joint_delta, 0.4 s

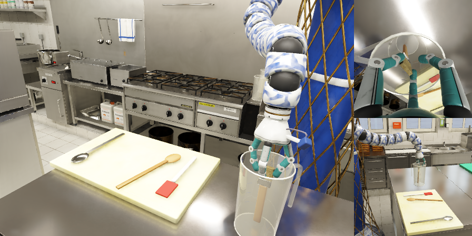R joints -26 17 -23 10 -28 -31 79, 529 460 215, 9 10 -99, 94 -35 5, 37, tips 0 -29 147, 19 11 145, -24 15 147. Torso joints 872. Camera 916 907 585, -27 -89 -38, -96 28 3

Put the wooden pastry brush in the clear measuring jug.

R500499499501497499498498t500503499i502501501m502497499
